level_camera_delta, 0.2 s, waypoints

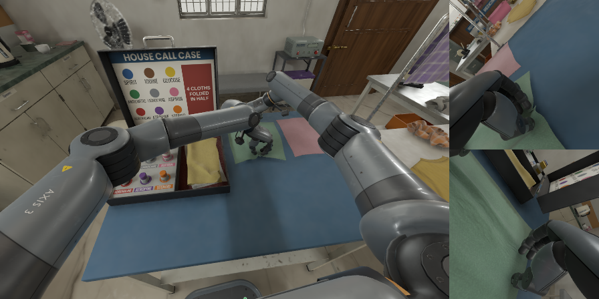R 119 484 657, -8 95 30, -99 -5 -11, 35, tips 17 22 123, 26 72 124, 6 73 125, -13 40 66. L 138 485 461, 1 100 8, -99 2 -11, 14, tips 17 -32 123, 25 -62 124, 6 -63 124, -13 -41 63. Base. Head -11 46. Camera 502, 0 72 70, 100 0 0

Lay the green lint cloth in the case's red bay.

R500503500499500500518t500491500i501515500m500506500r500500500 L499503500500500500501t500500500i500500501m500500501r500500500 B500500500
